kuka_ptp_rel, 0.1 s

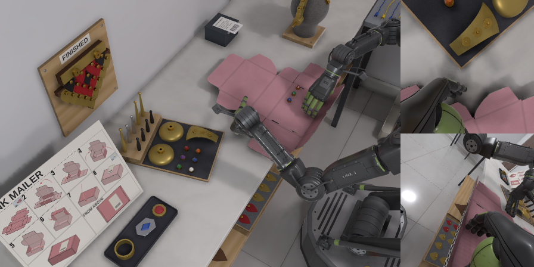R joints 58 45 -72 121 74 -58 -16, 370 -52 14, 8 1 -100, 10 99 2, 77, tips 15 1 125, 21 93 125, 4 93 125, -12 93 122, -28 95 107. L joints 40 24 -12 83 58 -93 121, 594 176 71, 33 -90 -29, -8 -33 94, 96, tips 15 12 123, 21 -106 124, 4 -106 125, -12 -107 122, -28 -103 103. Torso joints 326. Base. Camera 147 1163 1262, 34 -54 -77, -85 -53 0

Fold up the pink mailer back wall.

R: GRIP(62.3)
R: SET_thumb({thumb_x 0.7, thumb_y 1.1, thumb_z 0.1})
L: PTP_REL {A1 1.01, A2 -1.12, A3 -0.75, A4 -1.81, A5 0.11, A6 0.49, A7 -1.41}
